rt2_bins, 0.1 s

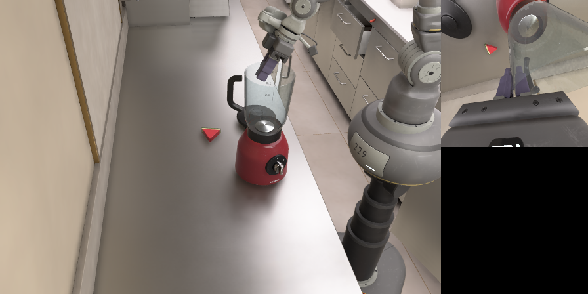R 417 -233 317, 43 -15 -89, 46 89 7, 11. Camera 1054 626 918, -39 -67 -64, -87 50 1

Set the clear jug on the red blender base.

0 128 128 128 128 127 128 162
